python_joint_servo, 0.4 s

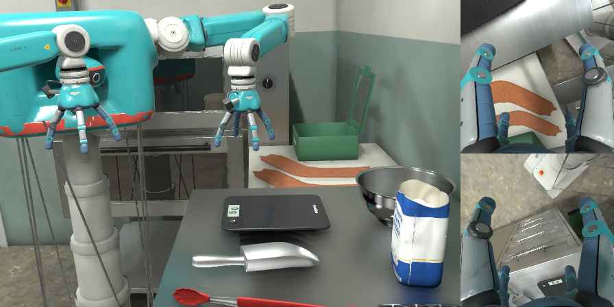R joints 82 18 -67 112 85 -98 18, 289 15 221, 0 0 -100, -1 100 0, 126, tips 0 -73 123, 72 0 123, 0 72 123, -72 0 123. L joints 19 96 -29 135 -93 77 -41, 282 398 174, 0 0 -100, 0 -100 0, 126, tips 0 73 123, 73 0 123, 0 -73 123, -73 0 123. Torso joints 563. Base. Camera 1272 36 460, -91 30 -29, 32 95 -4
right.servo_j([1.431, 0.313, -1.174, 1.955, 1.482, -1.705, 0.310])
right.gripper.move(0.126)
right.move_thumb(0.000, -0.073, 0.123)
right.move_index(0.072, 0.000, 0.123)
right.move_middle(0.000, 0.072, 0.123)
right.move_ring(-0.072, 0.000, 0.123)
left.servo_j([0.325, 1.675, -0.504, 2.363, -1.630, 1.353, -0.720])
left.gripper.move(0.126)
left.move_thumb(0.000, 0.073, 0.123)
left.move_index(0.073, 0.000, 0.123)
left.move_middle(0.000, -0.073, 0.123)
left.move_ring(-0.073, 0.000, 0.123)
torso.move(0.563)
base.move(0.000, 0.000, 0.000)

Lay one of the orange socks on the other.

right.servo_j([1.432, 0.306, -1.177, 1.943, 1.481, -1.704, 0.305])
left.servo_j([0.323, 1.674, -0.506, 2.355, -1.629, 1.351, -0.729])
base.move(0.038, -0.004, 0.221)
